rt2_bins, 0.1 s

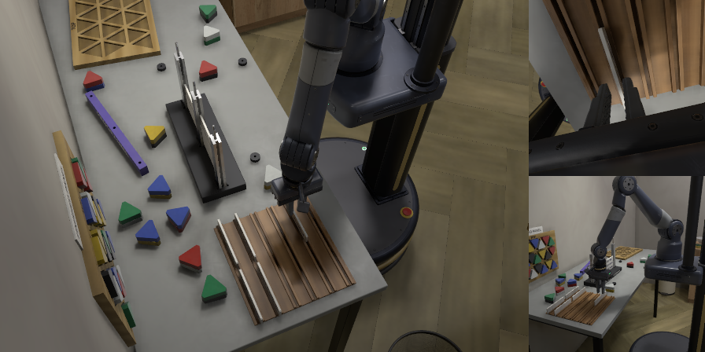R 356 307 62, -1 0 -100, 100 2 -1, 19. Base. Camera 676 913 1167, -21 -53 -82, -93 38 -1

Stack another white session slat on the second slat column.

0 128 128 121 128 128 128 212 128 128 128
